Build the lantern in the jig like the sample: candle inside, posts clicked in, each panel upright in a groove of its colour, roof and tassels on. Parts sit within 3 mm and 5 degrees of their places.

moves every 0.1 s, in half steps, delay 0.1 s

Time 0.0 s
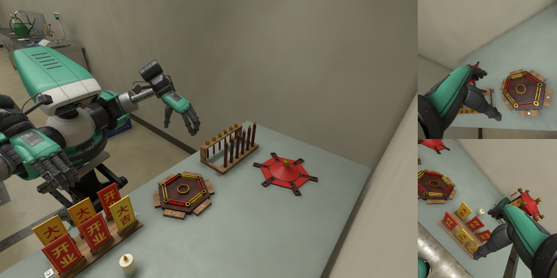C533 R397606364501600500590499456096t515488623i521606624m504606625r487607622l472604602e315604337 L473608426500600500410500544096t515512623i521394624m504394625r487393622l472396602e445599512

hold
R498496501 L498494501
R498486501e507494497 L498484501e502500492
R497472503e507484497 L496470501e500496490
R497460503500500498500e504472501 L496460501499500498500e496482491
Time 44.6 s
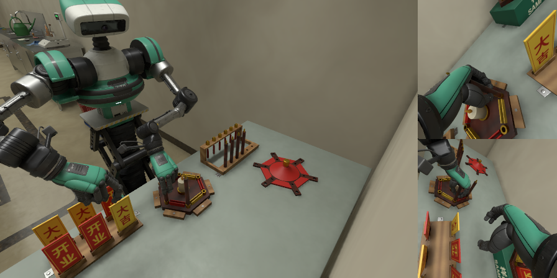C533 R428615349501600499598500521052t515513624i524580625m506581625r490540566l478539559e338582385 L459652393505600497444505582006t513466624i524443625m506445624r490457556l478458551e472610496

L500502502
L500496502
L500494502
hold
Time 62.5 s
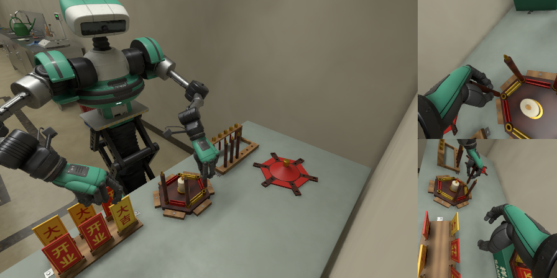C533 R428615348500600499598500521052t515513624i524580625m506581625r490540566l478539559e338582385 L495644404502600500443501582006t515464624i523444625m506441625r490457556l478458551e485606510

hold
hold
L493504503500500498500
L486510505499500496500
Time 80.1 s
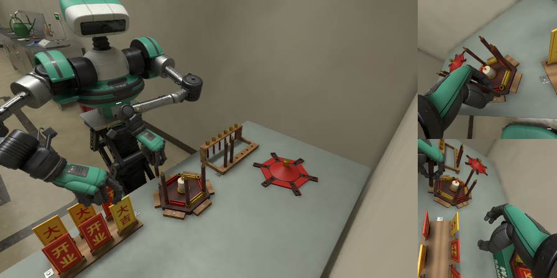C533 R428615348500600499598500521052t515513624i524580625m506581625r490540566l478539559e338582385 L446643419500600501408500539007t515466624i523445625m506442625r490457556l478458551e480593492

hold
hold
hold
hold
L515502487498498501500
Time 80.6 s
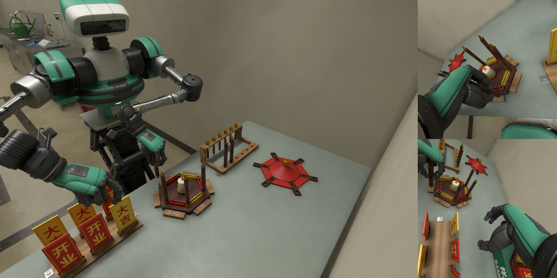C533 R428615348500600499598500521052t515513624i524580625m506581625r490540566l478539559e338582385 L446643418500600501408500539007t515466624i524445625m506442625r490457556l478458551e480593492

L531506474
L531510474498500500500
L521512482498500500500
L511510490
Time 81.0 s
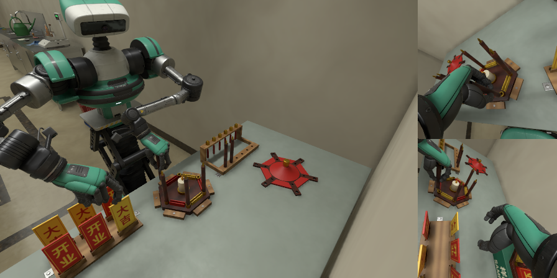C533 R428615348500600499598500521052t515513624i524580625m506581625r490540566l478539559e338582385 L451645414500600499408500538007t515466624i524445625m506442625r490457556l478458551e480593493

L505508497
L500506500
L500504502
L500504502
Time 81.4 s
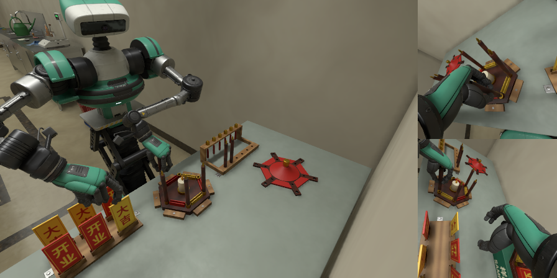C533 R428615348500600499598500521052t515513624i524580625m506581625r490540566l478539559e338582385 L452646413499600499407500538007t515466624i524445625m506442625r490457556l478458551e480594493

L500506500
L500508500
L498508500
hold
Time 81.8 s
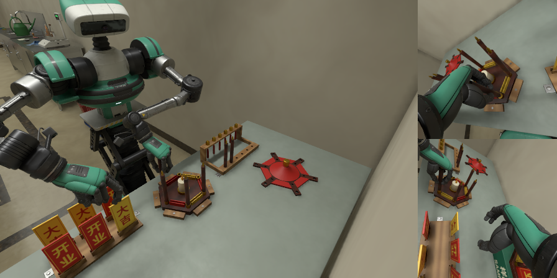C533 R428615348500600499598500521052t515513624i524580625m506581625r490540566l478539559e338582385 L452648413500600499408500538007t515466624i524445625m506442625r490457556l478458551e480594493

hold
hold
L502506500
L500514500
L500526502e500506502
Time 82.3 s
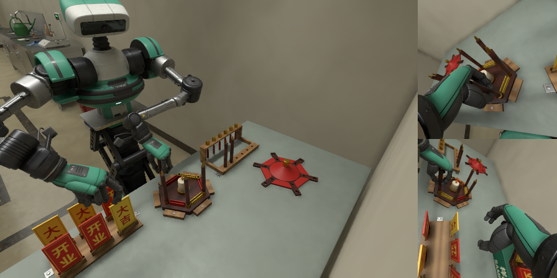C533 R428615348500600499598500521052t515513624i524580625m506581625r490540566l478539559e338582385 L452649413500600499408500538007t515466624i524445625m506442625r490457556l478458551e479595493

L500532502e500508502
L500534500e498510501
L500536502t500487496i499503499m500508496
L500534502t502484495i499505498m500507497
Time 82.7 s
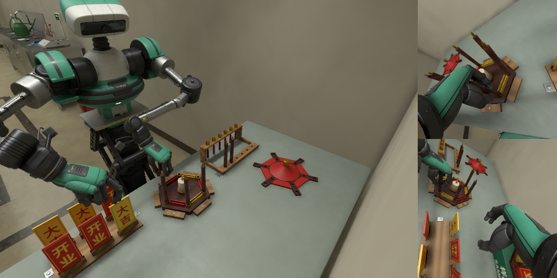C533 R428615348500600499598500521052t515513624i524580625m506581625r490540566l478539559e338582385 L452652413500600498407501538007t515466624i523446624m506443624r490457556l478458551e479596493

L501532504t502482494i499506498m500508497
L501520504
L499510504
L500500502
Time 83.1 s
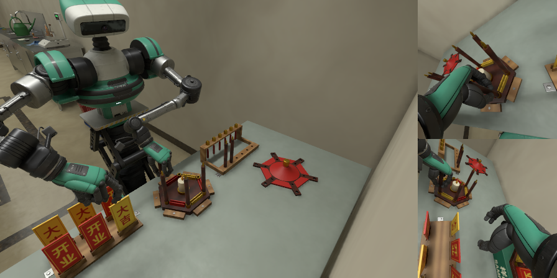C533 R428615348500600499598500521052t515513624i524580625m506581625r490540566l478539559e338582385 L452652413500600499408500538006t516466624i524447624m506442624r490457556l478458551e479596493

L501492502
L501492502
L500492502t501485494i498505497
Lt501483494
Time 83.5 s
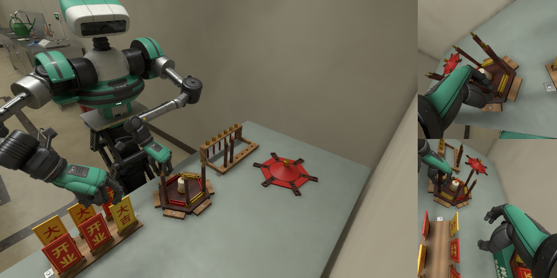C533 R428616348500600499598500521052t515513624i524580625m506581625r490540566l478539559e338582385 L452652413499600499408499538006t516466624i524447625m506442625r490457556l478458551e479596493

hold
Lt501486496i499505499m500508497
L500498500t500495499i500502500m500503499
L500502500t500501500i500499500m500499500
Lt500501500
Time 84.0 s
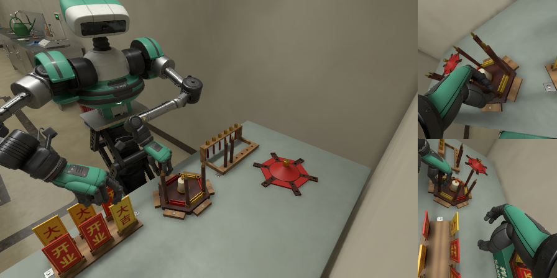C533 R428615348500600499598500521052t515513624i524580625m506581625r490540566l478539559e338582385 L452652413499600499408500538007t516467624i523447625m506442626r490457556l478458551e479596493

L500498502t500501500i500498500m500498500
L500486502t500502500i500497500m500498500
L500470502t500505499i500492500m500494499r500501501l500501501
L500448500t500510500i500485501m500489500r500500503
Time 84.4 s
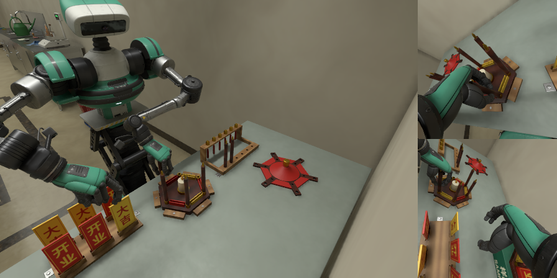C533 R428615348500600499598500521052t515513624i524580625m506581625r490540566l478539559e338582385 L452650413499600499408500538013t516469624i523443624m506439625r490457556l478458551e479596493

L500432500t500508500r500501504l501502505e509468496
L500420500r500500505l501501503e510462494
L500420502r500502505l501501506e510462494
L503432503500502500500r500500503e511458496
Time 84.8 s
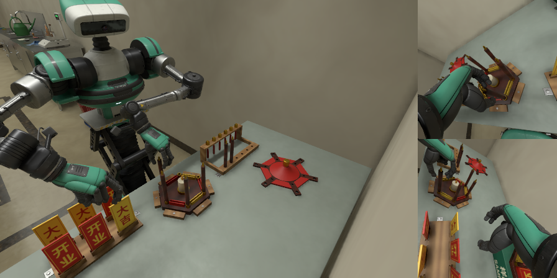C533 R428615348500600499598500521052t515513624i524580625m506581625r490540566l478539559e338582385 L452635413500600499407500538033t515477624i523429625m506429626r490458561l478460555e481590492

L511444507r500500502l500501504e516452504
L529456517500504500500r500500502l500500502e526460522
L548468530500506500500e535478543
L574480544500508500500e547488571
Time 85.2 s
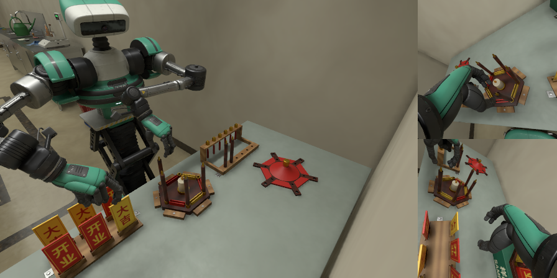C533 R428615348500600499598500521052t515513624i524580625m506581625r490540566l478539559e338582385 L456625416500600498408500540034t515478624i523429625m506429626r490459564l478461559e485581493

L592486552500510500500r500501501e553488590
L600492556502512500500e549488600
L599496558502514500500
L599500558500516500500
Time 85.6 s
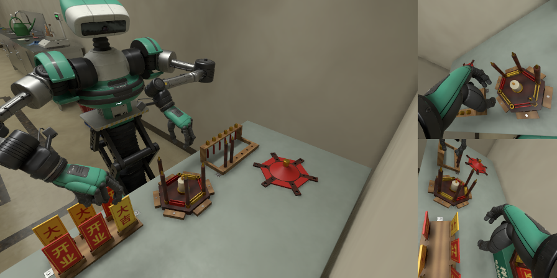C533 R428616348500600499598500521052t515513624i524580625m506581625r490540566l478539559e338582385 L475622426499600499412500547034t515478624i523429625m506429626r490460566l478461560e495579511

L599504558500516500500
L600508556500514500500
L598510556500514500500
L598514556500514498500
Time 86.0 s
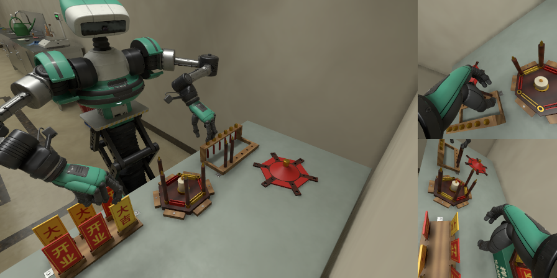C533 R428615348500600499598500521052t515513624i524580625m506581625r490540566l478539559e338582385 L496623438499600499417500556034t515478624i523429625m506429626r490460566l478461560e499578533

L597518558500514498500
L595526557500512500500
L591528552500512500500
L571534539500508500500
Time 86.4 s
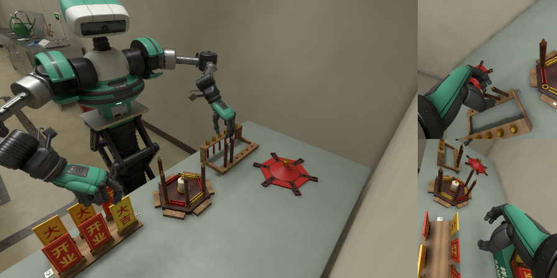C533 R428615348500600499598500521052t515513624i524580625m506581625r490540566l478539559e338582385 L516628450499600499423500564034t515478624i523429625m506429626r490460566l478461560e498579551

L547540525500506500500
L522556513
L507570504e499514498
L500582500
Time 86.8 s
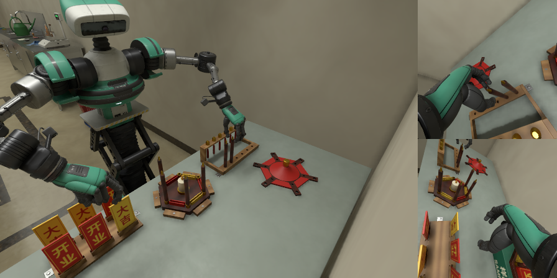C533 R428615348500600499598500521052t515513624i524580625m506581625r490540566l478539559e338582385 L525638455499600500426500567034t515478624i523429625m506429626r490460566l478461560e497581556

L498584500
L498564500
L500536500
L500518500
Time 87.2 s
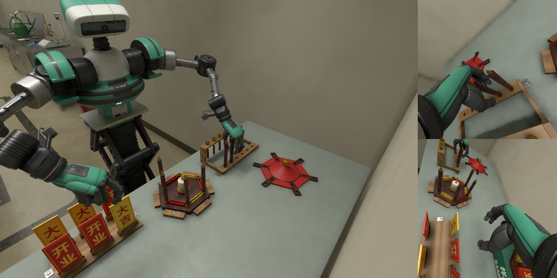C533 R428615348500600499598500521052t515513624i524580625m506581625r490540566l478539559e338582385 L525653454499600500426500567034t515478624i523429625m506429626r490460566l478461560e496585554

L500512500
L500506500
hold
hold
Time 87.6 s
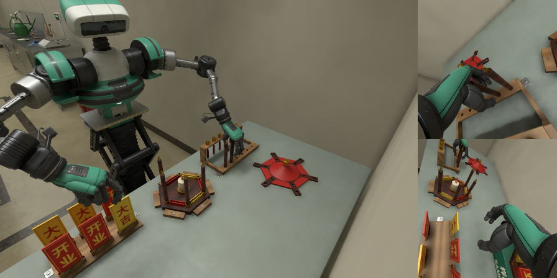C533 R428615348500600499598500521052t515513624i524580625m506581625r490540566l478539559e338582385 L525655454499600500426500567034t515478624i523429625m506429626r490460566l478461560e496586554

hold
Lt500495500i500505500m500506500
hold
Li500505500m500506500
Lt499496500i500505500m500506500
Lt499496500i500505500m500506500
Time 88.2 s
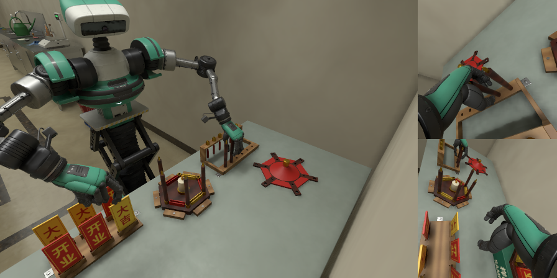C533 R428615348500600499598500521052t515513624i524580625m506581625r490540566l478539559e338582385 L525655454499600500426500567024t516473624i523434625m506434626r490460566l478461560e496586554

Li500506500m500506500
Lt500496500i500506500m500506500
Lt500496500i500506500m500506500
Lt500496500i500506500m500506500
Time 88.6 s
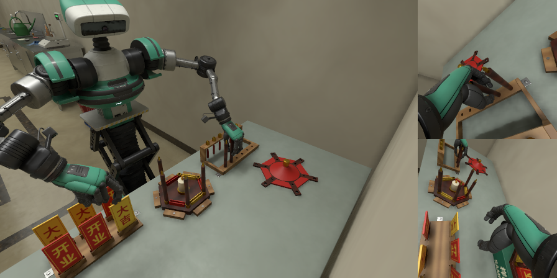C533 R428615348500600499598500521052t515513624i524580625m506581625r490540566l478539559e338582385 L525655454499600500426500567013t515469624i523440626m506441626r490460566l478461560e496586554

Lt500501500i500506500m500501499
Lt501494499i500503499m500503498
Lt501486495i499505497m500506496r500500498l501500498
Lt502479493i498506496m500508496r500500497
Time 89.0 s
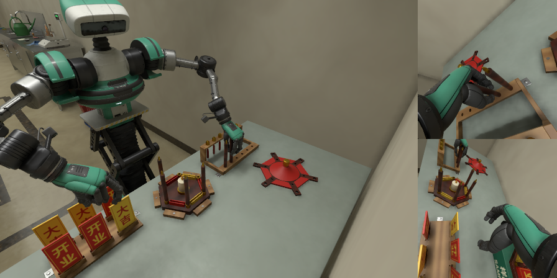C533 R428615348500600499598500521052t515513624i524580625m506581625r490540566l478539559e338582385 L525655454499600500426500567010t515470625i524445626m506444626r490460566l478461560e496586554

Lt501485495i498506497m499507497l501500497
L498492500t501486496i498507498m499508497r500500497
L498480500r500500497l501500497
L500460500
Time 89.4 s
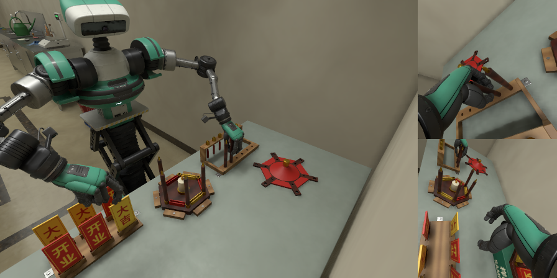C533 R428615348500600499598500521052t515513624i524580625m506581625r490540566l478539559e338582385 L525655454499600500426500567008t515467624i524444625m506444625r490460563l479461557e496586554

L500442500i499508497r500500497l500500498
L500420502t501485495l500500498
L498400501e504462511
L496388499t501484495i498508497m500508496r500499498l500499498
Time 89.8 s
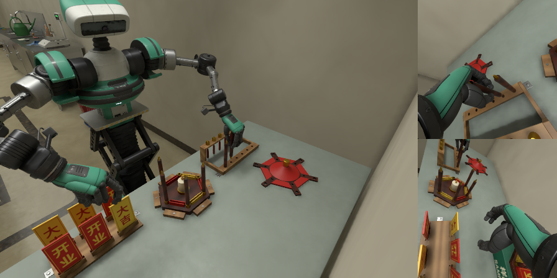C533 R428615348500600499598500521052t515513624i524580625m506581625r490540566l478539559e338582385 L525643454500600499426500567007t515467624i524444626m506445626r490460559l479461554e497583556

L493382494502498500500t501483495
L484394488t502481493i497509496m499509495
L472414477500498500500t502480493i497510496m499510495r500499499l500499499
L462442469500498500500
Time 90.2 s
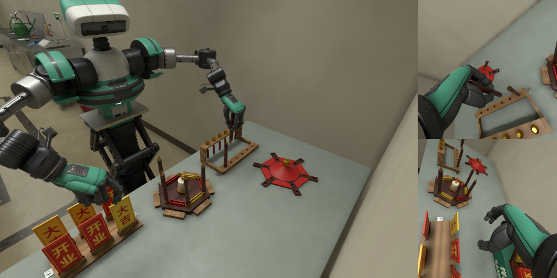C533 R428615348500600499598500521052t515513624i524580625m506581625r490540566l478539559e338582385 L524620453500600500425500566007t515467624i524445625m506445626r490459557l478460552e498576555

L455468463500496500500r500499499l500499499
L445498454r499499499
L433526445500496500500e507506442
L427548442502496500500
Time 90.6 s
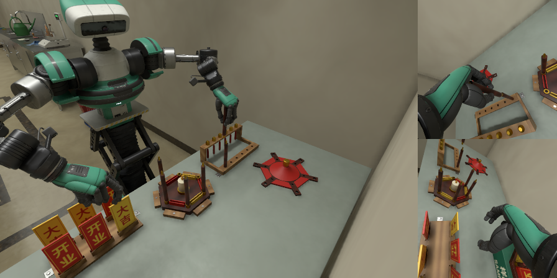C533 R428615348500600499598500521052t515513624i524580625m506581625r490540566l478539559e338582385 L514612446500600499424500565007t515466624i524444625m506445626r490458556l478459551e499574547

L430562440500496498500
L433576445500496498500
L438584449500496500500
L446584457500496500500
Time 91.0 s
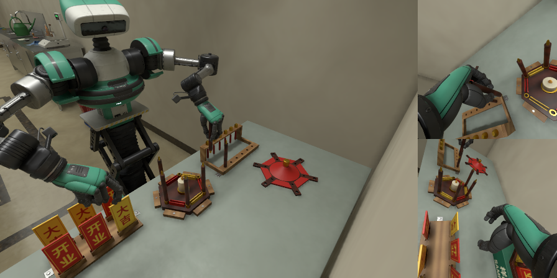C533 R428615348500600499598500521052t515513624i524580625m506581625r490540566l478539559e338582385 L500625434501600500422500563007t515466624i524444625m506445626r490458556l478458551e499579533

L460578468e488532456
L474560481e490520473
L488536491
L497516497
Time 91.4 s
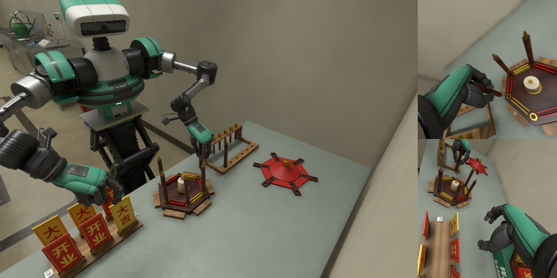C533 R428615348500600499598500521052t515513624i524580625m506581625r490540566l478539559e338582385 L491641427501600501421500561007t515466624i524444625m506445626r490458556l478458551e497586524

L500506500500498500500
hold
hold
hold
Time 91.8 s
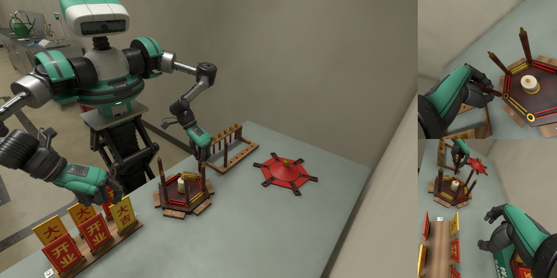C533 R428615348500600499598500521052t515513624i524580625m506581625r490540566l478539559e338582385 L490643426501600501420500561007t515466624i524444625m506445626r490458556l478458551e497587523

hold
L492506498
L485512494500500498500
L487514495501500496500
L493512496
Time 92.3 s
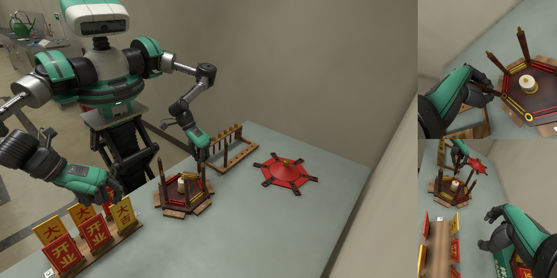C533 R428615348500600499598500521052t515513624i524580625m506581625r490540566l478539559e338582385 L489644426501600501420500561007t515466624i524444625m506445626r490458556l478458551e496588522

L496510499
L498508500
Lt501481493r500499500
L500504500
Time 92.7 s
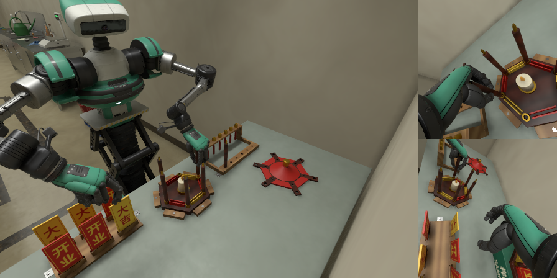C533 R428615348500600499598500521052t515513624i524580625m506581625r490540566l478539559e338582385 L488647425502600501420501561007t515466624i524444625m506445626r490458556l478458551e496589521

L500504500
L500506502
L500506502
L500508500
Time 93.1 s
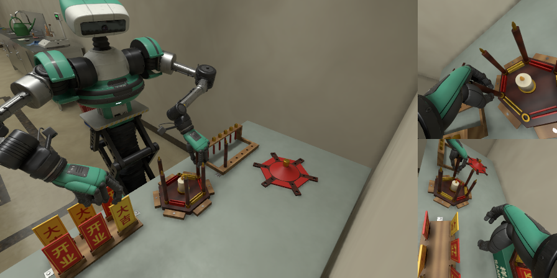C533 R428615348500600499598500521052t515513624i524580625m506581625r490540566l478539559e338582385 L488648425502600501420501561007t515466624i524444626m506445626r490457556l478458551e495589521

hold
L500502500
hold
hold
L500506502
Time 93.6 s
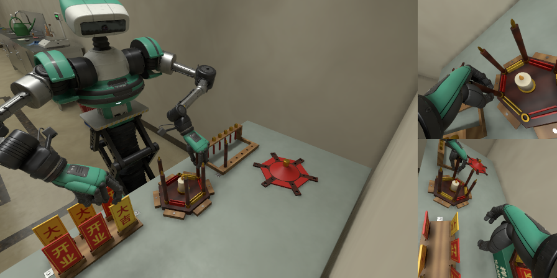C533 R428615348500600499598500521052t515513624i524580625m506581625r490540566l478539559e338582385 L488649425502600501420501561007t515466624i524444626m506445626r490457556l478458551e495590521

L500514500
L500524500
L500530500
L499536504
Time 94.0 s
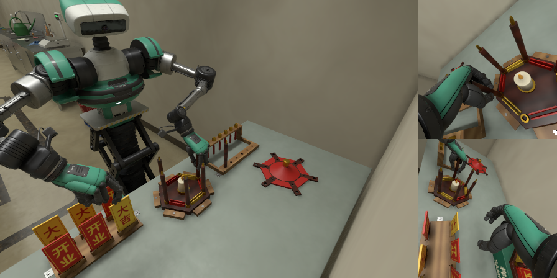C533 R428615348500600499598500521052t515513624i524580625m506581625r490540566l478539559e338582385 L488651425502600500420502561006t515466624i524444625m506445625r490457556l478458551e495591521

L499540504t501480493m500508497
L501538504502500500500t503480493m500509496
L499534504
L499524504
